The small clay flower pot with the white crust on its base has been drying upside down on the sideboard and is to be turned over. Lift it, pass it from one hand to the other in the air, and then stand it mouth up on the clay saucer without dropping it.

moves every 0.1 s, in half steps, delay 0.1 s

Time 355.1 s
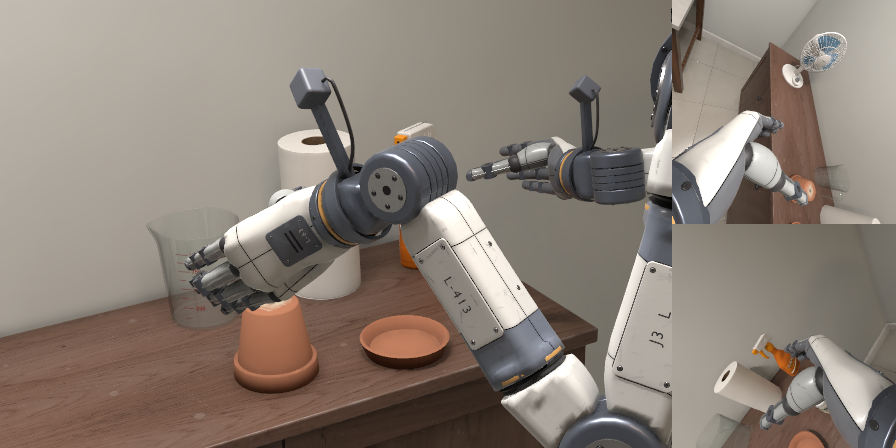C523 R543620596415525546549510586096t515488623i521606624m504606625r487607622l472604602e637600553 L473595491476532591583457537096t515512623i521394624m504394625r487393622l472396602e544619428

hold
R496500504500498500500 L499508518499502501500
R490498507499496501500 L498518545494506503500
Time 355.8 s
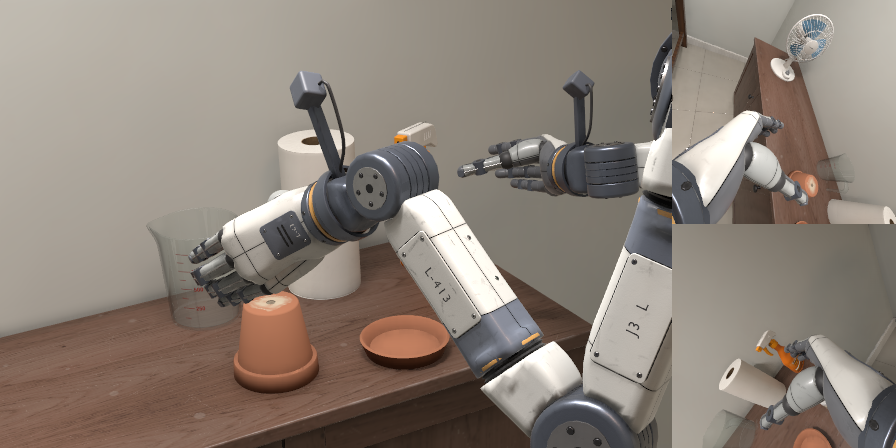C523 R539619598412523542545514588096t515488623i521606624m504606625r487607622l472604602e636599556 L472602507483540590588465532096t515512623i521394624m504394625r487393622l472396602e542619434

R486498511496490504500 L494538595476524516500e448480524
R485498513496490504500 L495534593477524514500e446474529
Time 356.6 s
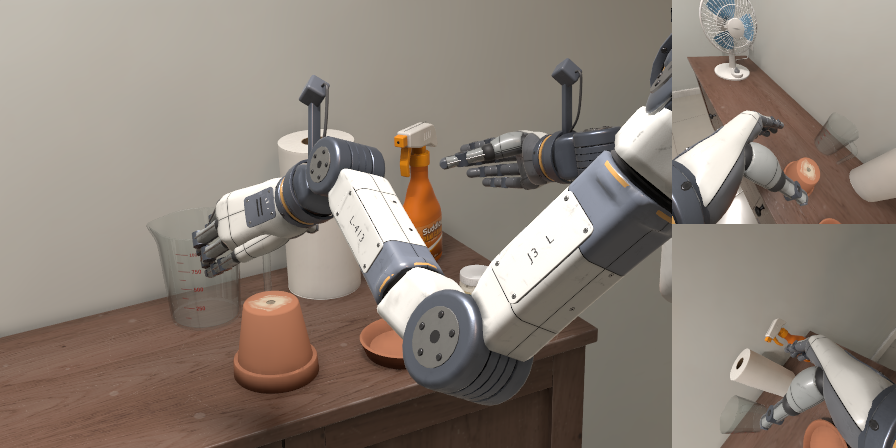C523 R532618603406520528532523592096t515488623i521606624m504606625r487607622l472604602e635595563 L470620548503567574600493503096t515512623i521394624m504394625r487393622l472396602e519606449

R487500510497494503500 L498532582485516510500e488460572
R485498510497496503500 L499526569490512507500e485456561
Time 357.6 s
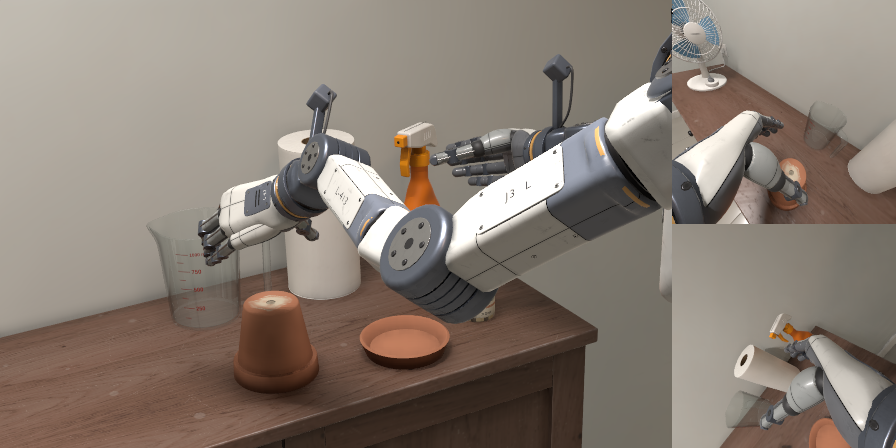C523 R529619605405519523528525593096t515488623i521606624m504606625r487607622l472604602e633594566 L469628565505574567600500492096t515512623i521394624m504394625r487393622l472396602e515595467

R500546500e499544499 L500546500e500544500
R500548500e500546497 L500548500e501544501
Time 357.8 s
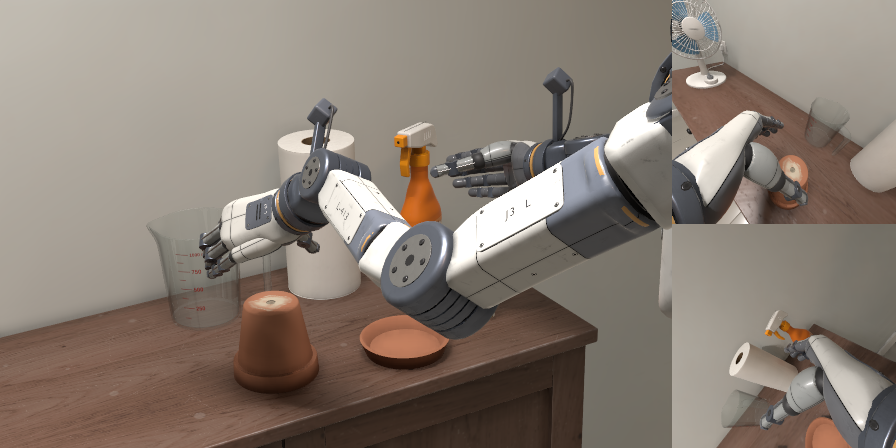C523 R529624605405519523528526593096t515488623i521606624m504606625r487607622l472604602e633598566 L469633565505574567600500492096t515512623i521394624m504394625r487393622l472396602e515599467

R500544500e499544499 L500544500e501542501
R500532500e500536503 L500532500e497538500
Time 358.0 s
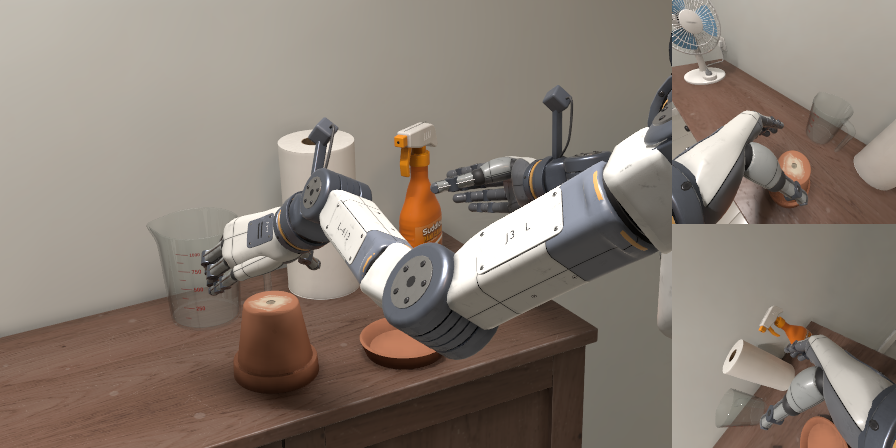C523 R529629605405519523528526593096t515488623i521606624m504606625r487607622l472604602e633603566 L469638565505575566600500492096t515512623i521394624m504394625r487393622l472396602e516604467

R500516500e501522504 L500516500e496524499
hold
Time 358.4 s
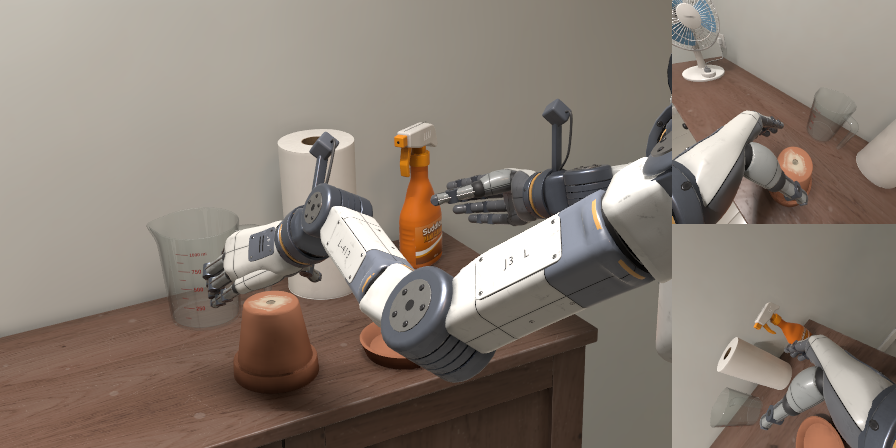C523 R529632605405519523528525593096t515488623i521606624m504606625r487607622l472604602e633608567 L469641565505574567600500492096t515512623i521394624m504394625r487393622l472396602e515609467

hold
L500528511e502494513
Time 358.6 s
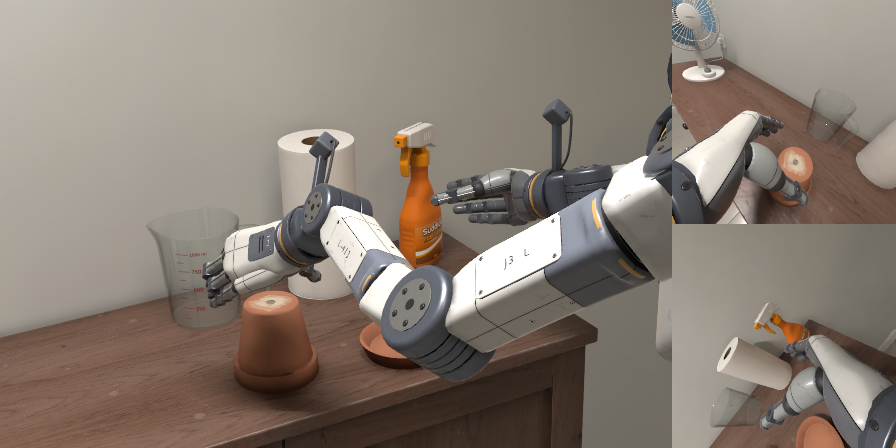C523 R529632605405519523528525593096t515488623i521606624m504606625r487607622l472604602e633608567 L469641565505574567600500492096t515512623i521394624m504394625r487393622l472396602e515609467

L500554523e503484528
L499564530e509480540
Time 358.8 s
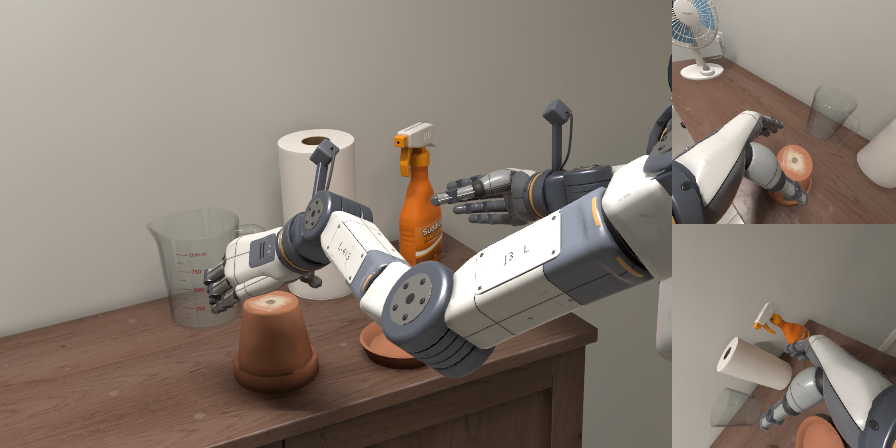C523 R529632605405519523528525593096t515488623i521606624m504606625r487607622l472604602e633608567 L469645567505575566600500492096t515512623i521394624m504394625r487393622l472396602e515609468

L500562528e517478551
L500556523499500499500e527478555
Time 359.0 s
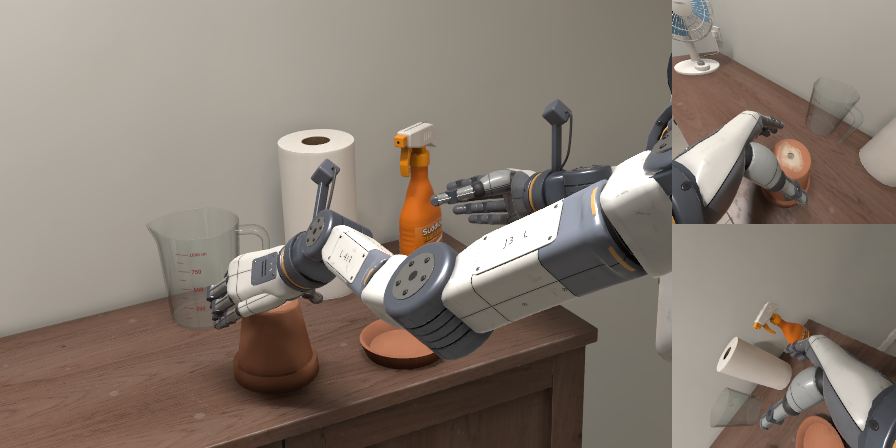C523 R529632605405519523528526593096t515488623i521606624m504606625r487607622l472604602e633608567 L469652570505574567600500492096t515512623i521394624m504394625r487393622l472396602e516607472

L502542516e529480551
L500522508500500500500
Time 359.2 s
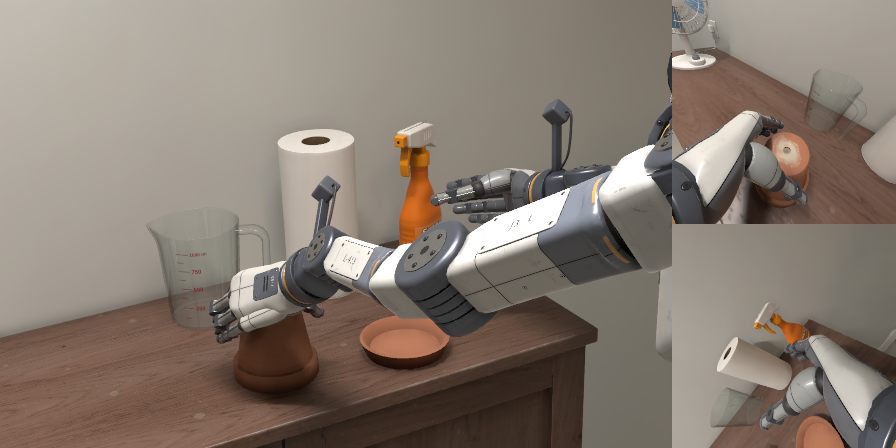C523 R529632605405519523528525593096t515488623i521606624m504606625r487607622l472604602e633608567 L469658572506575566600500492096t515512623i521394624m504394625r487393622l472396602e519604478

L500506503
hold
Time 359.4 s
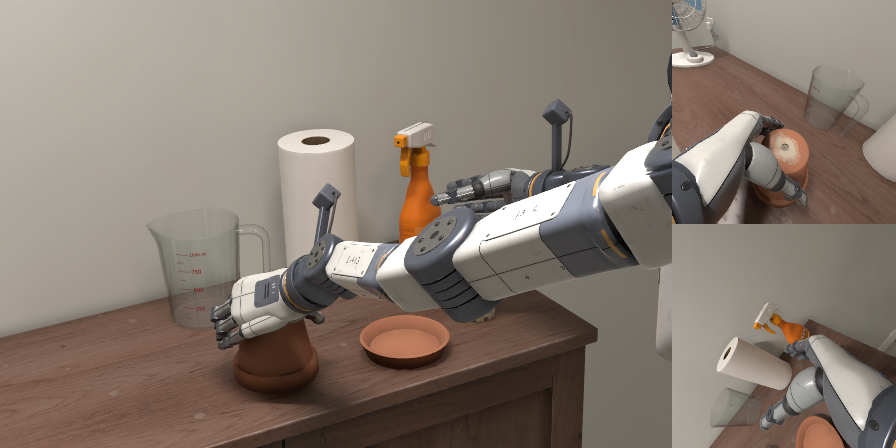C523 R529632605405519523528526593096t515488623i521606624m504606625r487607622l472604602e633608567 L469660573505574566600500492096t515512623i521394624m504394625r487393622l472396602e521603482

hold
Lt500496501i500505501m500505500r500505500l500503502
hold
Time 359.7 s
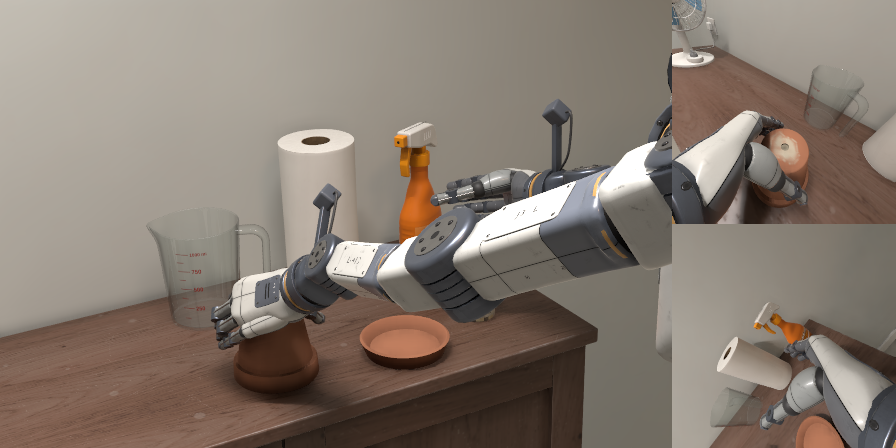C523 R529632605405519523528526593096t515488623i521606624m504606625r487607622l472604602e633608567 L469660573505575566600500492096t515512623i521394624m504394625r487393622l472396602e521603482

Li500507501m500505500r500505500l500503502
Lt500493500i500506500m500505500r500505500l500504502
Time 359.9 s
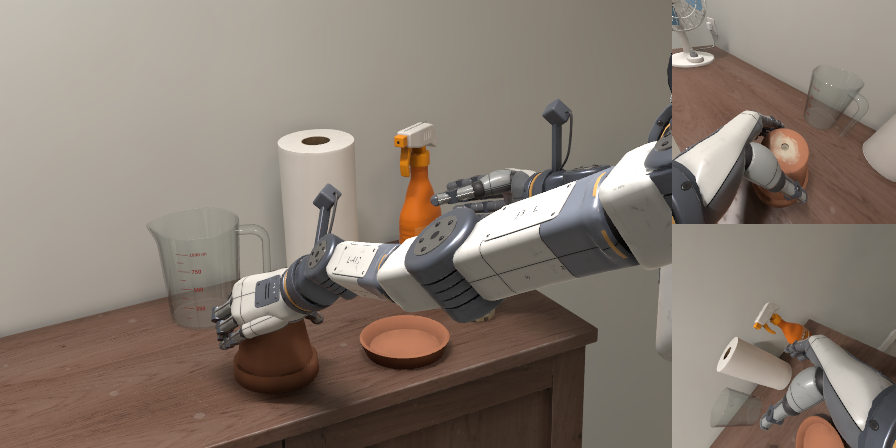C523 R529632605405519523528526593096t515488623i521606624m504606625r487607622l472604602e633608567 L469660573505575566600500492096t515509624i521399625m504398625r488397622l472398604e521603482

Lt500494500i500505500m500505500r500505500
Lt500494500i500504500m500505500r500505500l500503501
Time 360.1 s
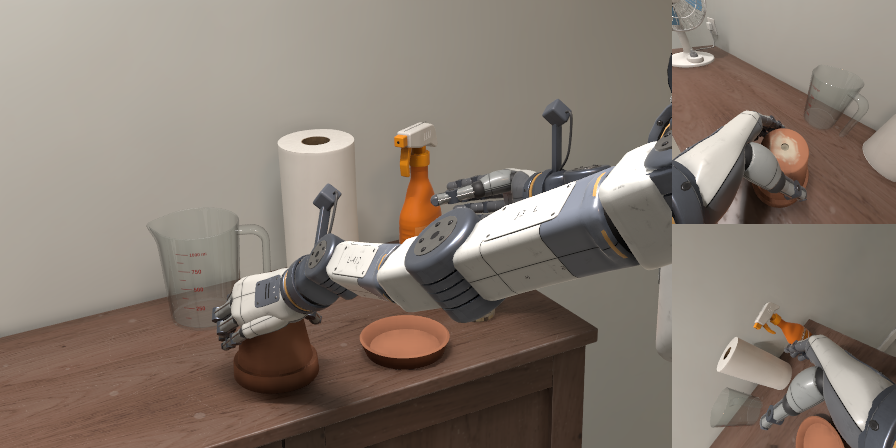C523 R529632605405519523528526593096t515488623i521606624m504606625r487607622l472604602e633608567 L469660573505575566600500492091t515507624i521403626m504400625r488399622l472400604e521603482

Lt500495500i500505500m500505500r500505500l500501501
Lt500494500i500505500m500505500r500505500
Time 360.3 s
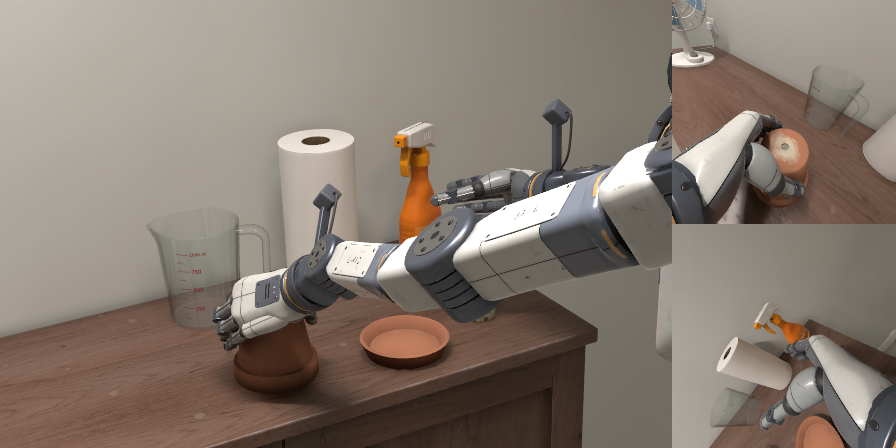C523 R529632605405519523528526593096t515488623i521606624m504606625r487607622l472604602e633608567 L469660573505575566600500492083t515502624i521405625m504403625r488403622l472402606e521603482

Lt500494500i500504500m500505500r500505500l501509504
Lt500499500i501500500m499500500r500505500l500501501
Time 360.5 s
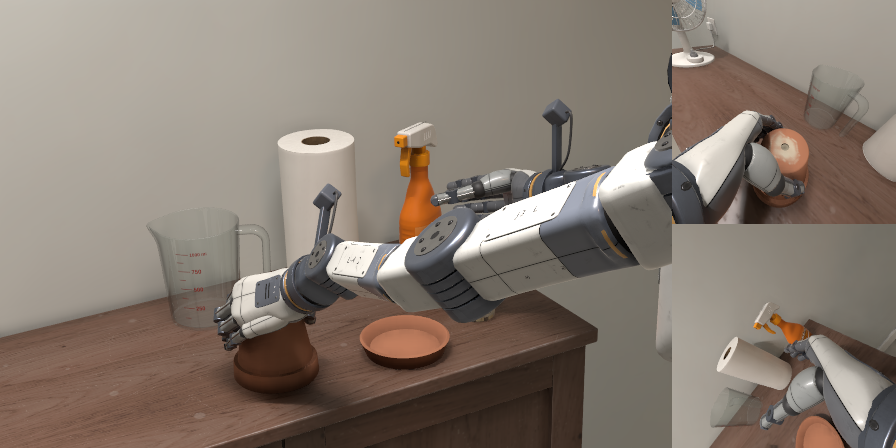C523 R529632605405519523528526593096t515488623i521606624m504606625r487607622l472604602e633608567 L469660573505575566600500492078t515500624i521409625m504406625r488406622l472402606e521603482

Lt500483501i500507501m500504500r500502500l501507503
Lt501467498i499516500m500508500r500504500
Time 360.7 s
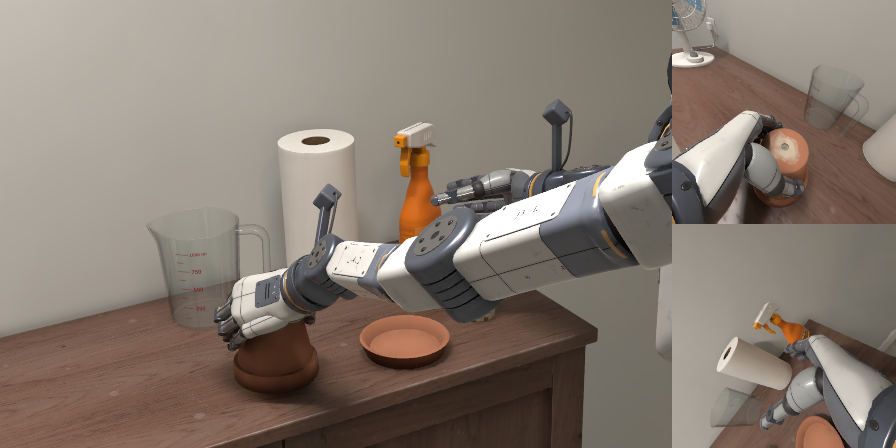C523 R529632605405519523528526593096t515488623i521606624m504606625r487607622l472604602e633608567 L469660573505575566600500492077t516500624i521409625m504406625r488407621l472407608e521603482

Lt502454493i499522499m500513499r500506500
hold
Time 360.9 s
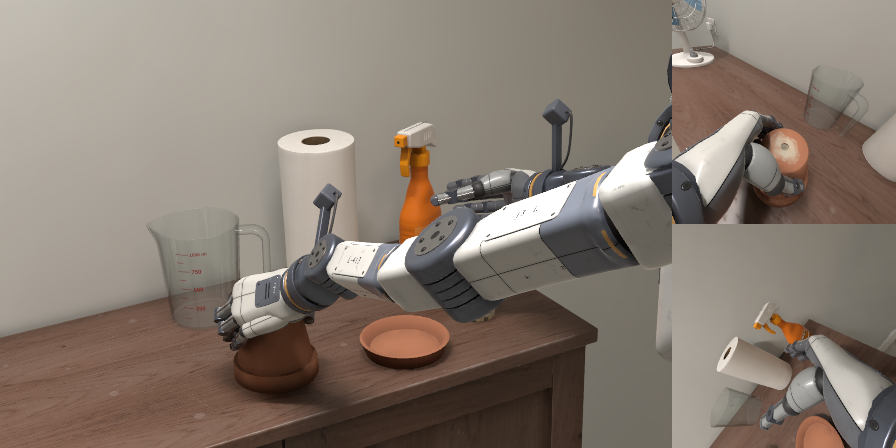C523 R529632605405519523528526593096t515488623i521606624m504606625r487607622l472604602e633608567 L469660573505575566600500492074t516498625i521410626m504406625r487407621l473410609e521603482

Li499523498m501514499r501507500l499500500
Lm501515499
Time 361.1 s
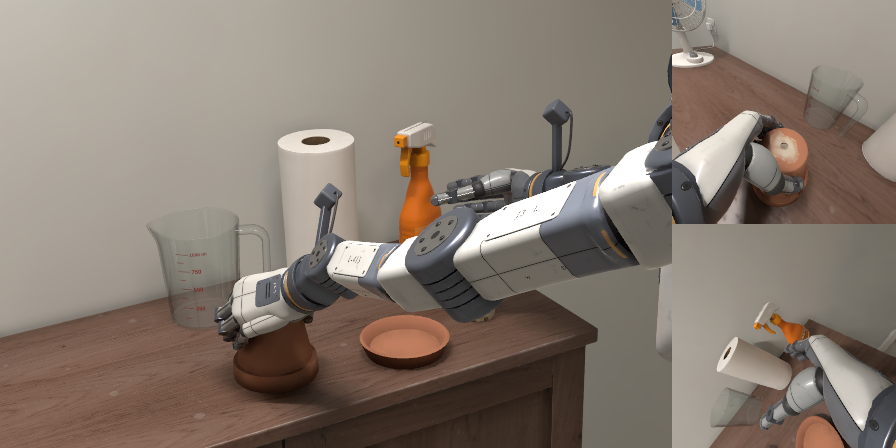C523 R529632605405519523528526593096t515488623i521606624m504606625r487607622l472604602e633608567 L469660573505575566600500492073t516496625i521411626m504406625r487407621l473412610e521603482

hold
R499500499 L499496499t500457492r501508501
R490498496497494503500 L497478500501500499500
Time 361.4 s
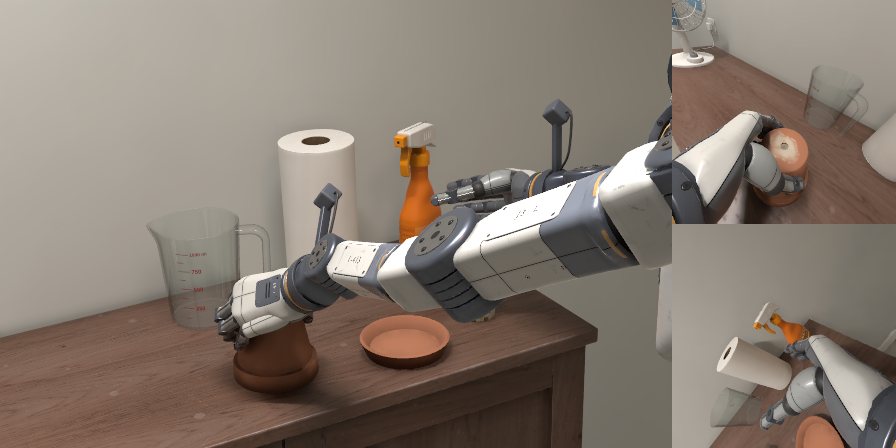C523 R529632605405519523528526593096t515488623i521606624m504606625r487607622l472604602e633608567 L469660573505575566600500492072t517496625i522411626m504407625r487407621l473413610e521603482

R482496493494490506500 L497460500507500496500e467492471
R479496493492486506500 L500454500515500490500r501507500l500498499e462490462
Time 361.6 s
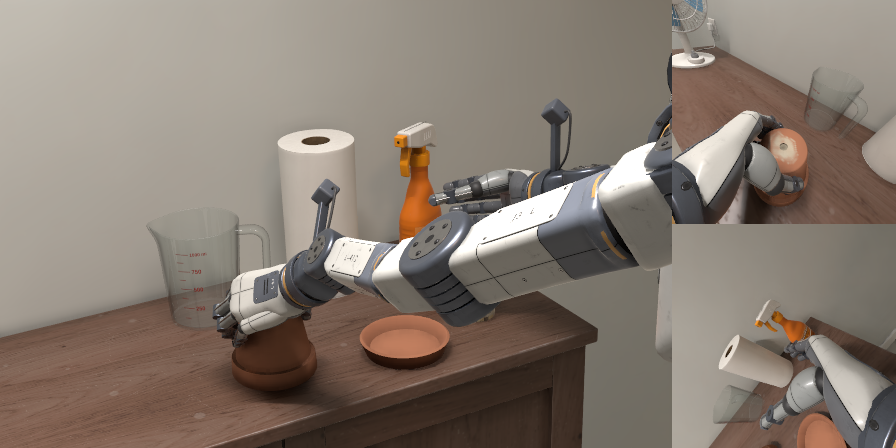C523 R528632605404519521526527593096t515488623i521606624m504606625r487607622l472604602e633608567 L469658573505575566600499492072t516496625i521411626m504406625r487407622l473413610e520603481

R477498492490484507500 L501464496522500483500e467494462
R479498490490482507500 L501470496528500477500e474500463
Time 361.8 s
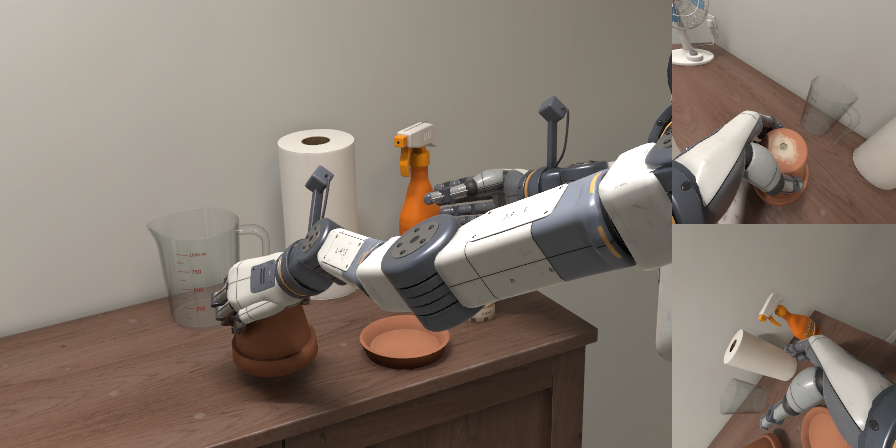C523 R525631604402516514519531593096t515488623i521606624m504606625r487607622l472604602e632607568 L469652573509569572600495492072t515496625i521411626m504406625r487407622l473414610e516602476

R480498492489480509500 L500474494530500476500e479502468
R479498493489480509500 L499476496531500477500e483500472
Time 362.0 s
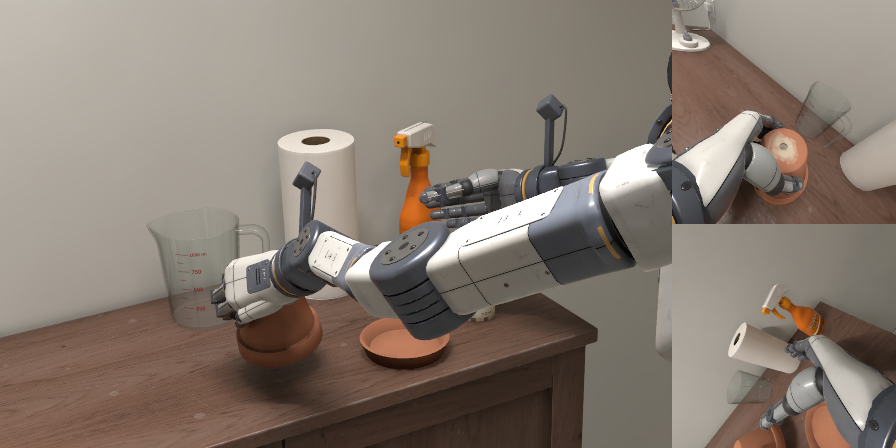C523 R523631603401514509513534593096t515488623i521606624m504606625r487607622l472604602e632606570 L469650573513562577599489492072t515496625i521411626m504406625r487407622l473415610e513602473

R480498494490480510500e496482518 L500478497531498477500e489502477
R482496493490480510500e495478523 L501480496530498476500
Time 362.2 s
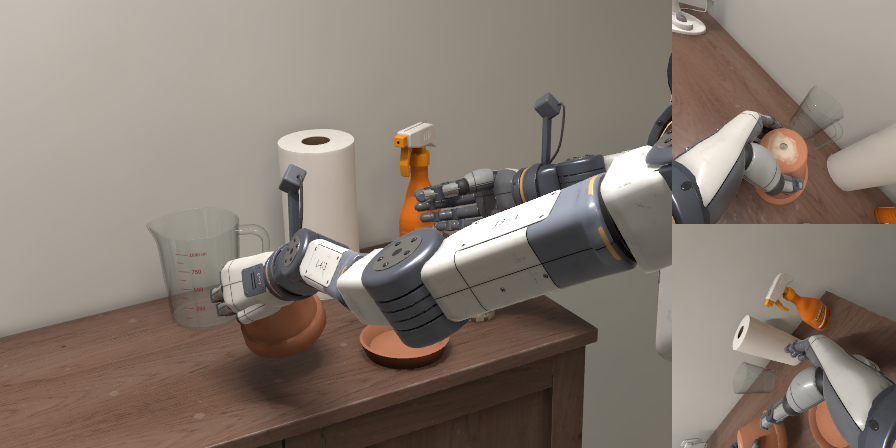C523 R521631601401511501505538592096t515488623i521606624m504606625r487607622l472604602e632604571 L469647572518551584598482490072t515496625i521411626m504406625r487407622l473415610e511602469

R483498494490482507500e493480521 L501482496528500477500
R482498493489482509500e490484518 L501482496531500477500
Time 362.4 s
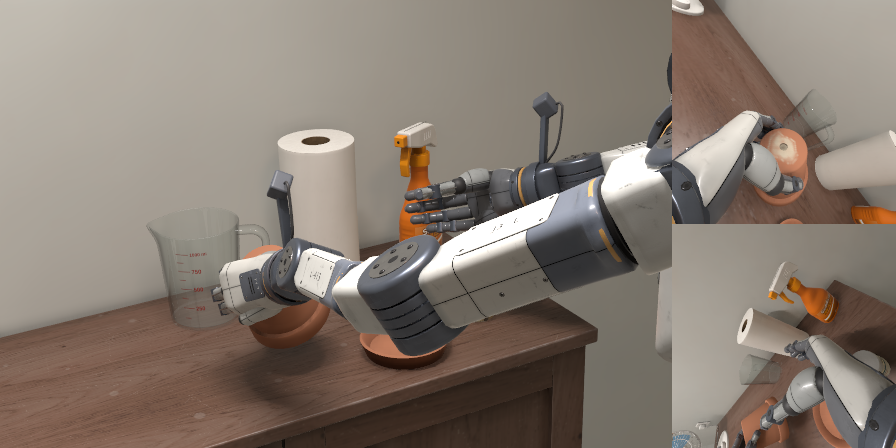C523 R518630600401506491494543590096t515488623i521606624m504606625r487607622l472604602e631602574 L470644572522537590595472488072t515496625i521411626m504406625r487407622l473415610e510602467

R482498493489480509500e489490514 L501482496531498477500
R483500494489480509500e490496510 L503486494530498476500
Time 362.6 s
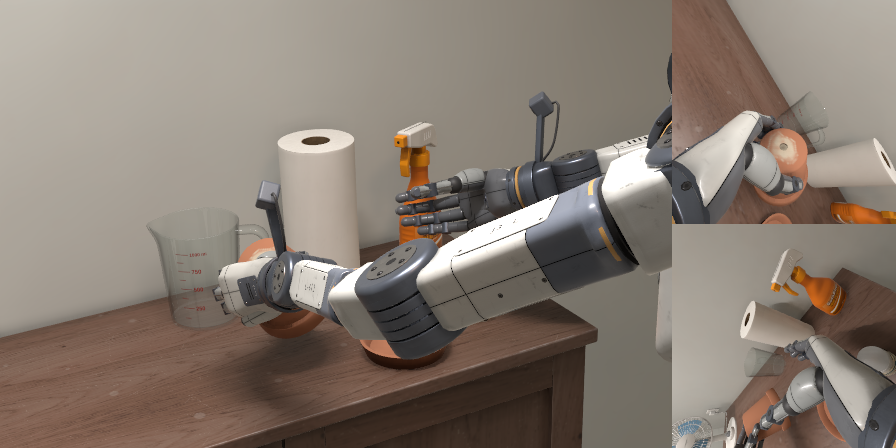C523 R516630599401502483486546588096t515488623i521606624m504606625r487607622l472604602e630600576 L470641572525523594593466484072t515496625i521411626m504406625r487407622l473415610e510602466

R482498496489480509500e489504506 L504486496528500477500
R480498494489480509500e487512502 L503482497530500479500
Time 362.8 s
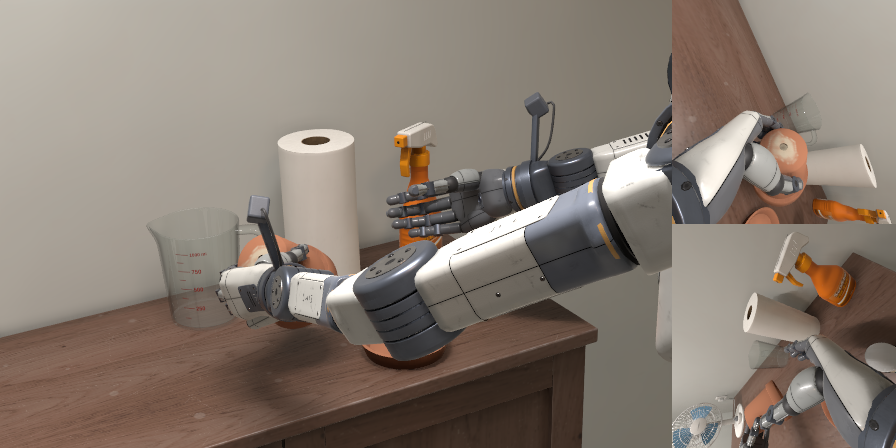C523 R514630599403499477480548585096t515488623i521606624m504606625r487607622l472604602e629600577 L470640572525514596590461482072t515496625i521411626m504406625r487407622l473415610e509602465

R480498494490482510500 L504484499531500477500
R483500494490482510500 L506484497530500476500
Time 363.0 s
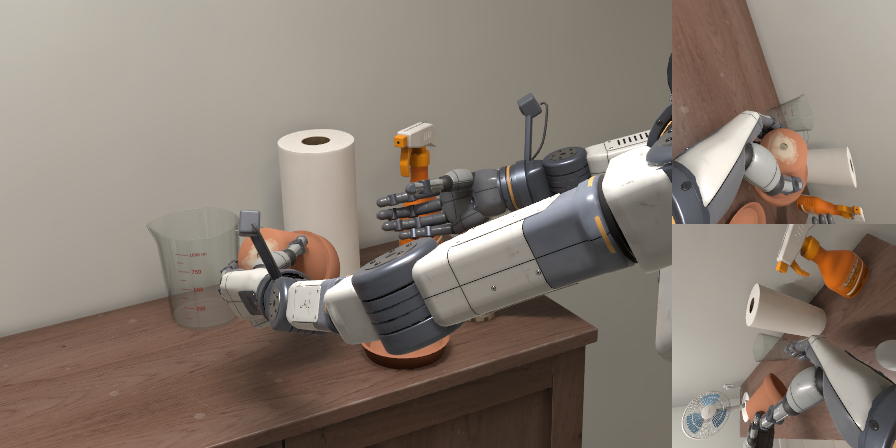C523 R511629597405493468469552580096t515488623i521606624m504606625r487607622l472604602e627601577 L471637571526497597586454476072t515496625i521411626m504406625r487407622l473415610e509601465

R482498496489480509500 L506482497530498476500
R480498494489480509500 L507484496530498476500
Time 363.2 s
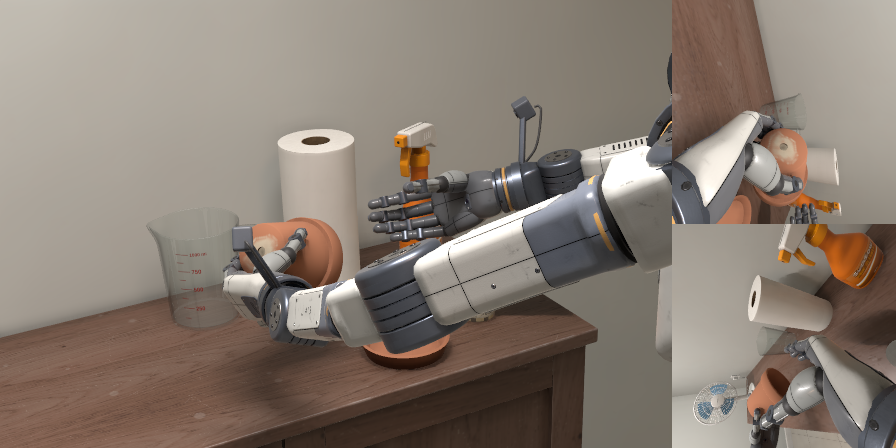C523 R510629597408488462462554575096t515488623i521606624m504606625r487607622l472604602e626605576 L471635571525484596581450471072t515496625i521411626m504406625r487407622l473415610e509602466

R479498493490482507500e473528493 L508484497530498476500
R479498493490482507500e470528496 L510482496531500477500
